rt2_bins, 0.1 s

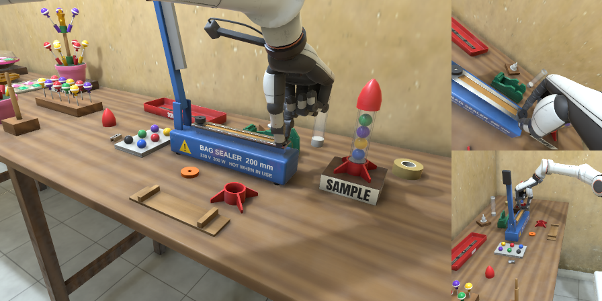R 642 -408 104, 0 0 -100, 100 -5 0, 9, tips 18 44 177, 24 84 178, 10 63 99, -14 58 89, -31 58 80. Base. Camera 59 -600 344, 79 45 -42, 49 -87 0

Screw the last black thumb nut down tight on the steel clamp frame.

0 128 128 128 128 128 128 255 126 120 130 127 136 130 128 128 128 128 128 128 128 128 128 128 128 128
